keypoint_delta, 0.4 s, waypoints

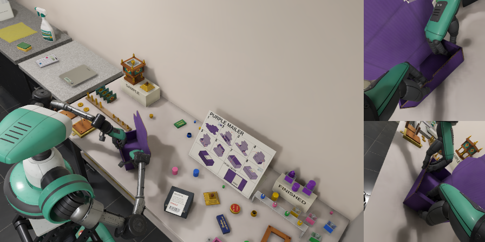R -186 1391 1033, -2 100 6, -38 -7 92, 4, tips 15 34 124, 22 53 125, 4 53 125, -13 53 122, -28 54 109. L -280 1364 1133, -6 100 -3, -98 -6 -17, 0, tips 15 -40 124, 21 -52 126, 4 -50 123, -12 -47 122, -27 -49 109. Base. Camera 2267, 4 71 71, 100 -5 0

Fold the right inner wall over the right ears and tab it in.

R504501492493499516496498508t504534484i497482491m501489495r501493497l500497499 L500507500497500500497500500t501468484i497527485m500503499r500501499l500500500 B500500500
